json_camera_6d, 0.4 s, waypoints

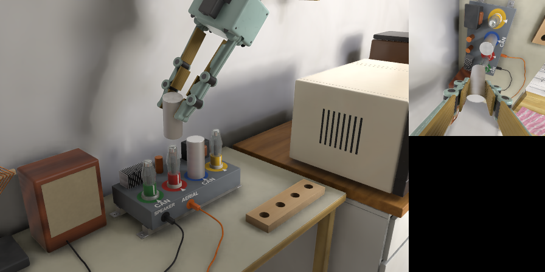R -53 -64 753, -49 86 11, 69 47 -55, 38. Base. Camera 469, -1 -93 -38
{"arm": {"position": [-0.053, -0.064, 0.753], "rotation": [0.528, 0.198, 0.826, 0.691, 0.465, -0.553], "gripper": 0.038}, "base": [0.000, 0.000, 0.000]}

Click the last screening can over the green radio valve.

{"arm": {"position": [-0.104, -0.029, 0.731], "rotation": [0.562, 0.384, 0.733, 0.695, 0.262, -0.670], "gripper": 0.031}, "base": [0.000, 0.000, 0.000]}
